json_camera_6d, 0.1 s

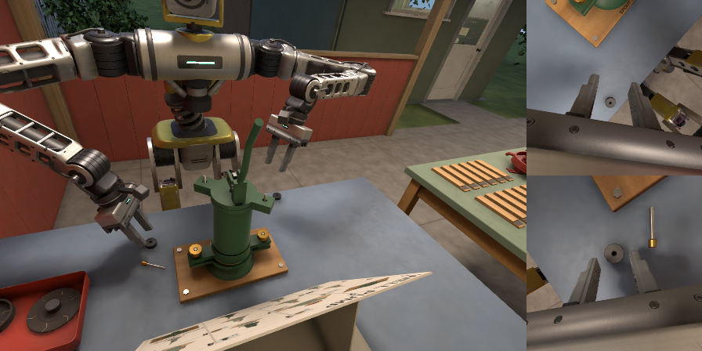R -297 145 644, 27 77 57, 2 59 -81, 40. L 35 -33 714, -33 89 33, -76 -46 47, 40. Base. Camera 570, 11 -80 -58
{"right": {"position": [-0.297, 0.145, 0.644], "rotation": [0.962, -0.234, -0.143, 0.022, 0.587, -0.809], "gripper": 0.040}, "left": {"position": [0.035, -0.033, 0.714], "rotation": [-0.565, 0.095, -0.819, -0.756, -0.455, 0.469], "gripper": 0.040}, "base": [0.000, 0.000, 0.000]}

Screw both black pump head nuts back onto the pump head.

{"right": {"position": [-0.297, 0.145, 0.644], "rotation": [0.962, -0.234, -0.143, 0.022, 0.587, -0.809], "gripper": 0.040}, "left": {"position": [0.050, -0.008, 0.770], "rotation": [-0.716, -0.036, -0.697, -0.574, -0.537, 0.618], "gripper": 0.040}, "base": [0.000, 0.000, 0.000]}
